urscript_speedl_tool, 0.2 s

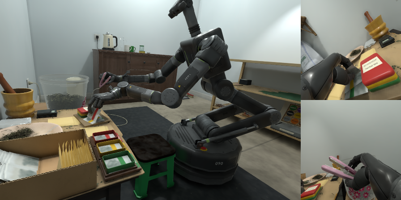R -327 219 1183, -29 34 -89, -79 -61 2, 36, tips 12 20 124, 24 72 125, 6 70 125, -10 41 61, -22 40 55. L -286 324 811, -37 85 -38, 58 53 61, 2, tips 15 -40 123, 24 -57 125, 7 -56 125, -10 -42 59, -21 -41 54. Base. Camera 379, 2 28 96, 100 -8 0

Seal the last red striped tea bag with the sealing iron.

speedl(in_tool([0.000, 0.000, 0.000, 0.00, 0.00, 0.00]), a=5) # right
rq_move(199) # right
set_thumb([0.000, 0.000, 0.000]) # right
set_index([0.000, 0.000, 0.000]) # right
set_middle([0.000, 0.000, 0.000]) # right
set_ring([0.000, 0.000, 0.000]) # right
set_little([0.000, 0.000, 0.000]) # right
speedl(in_tool([0.003, -0.060, -0.110, -0.01, 0.26, 0.11]), a=5) # left
rq_move(254) # left
set_thumb([0.000, 0.000, 0.000]) # left
set_index([0.000, 0.000, 0.000]) # left
set_middle([0.000, 0.000, 0.000]) # left
set_ring([0.000, 0.000, 0.000]) # left
set_little([0.000, 0.000, 0.000]) # left
set_base([0.000, 0.000, 0.00])
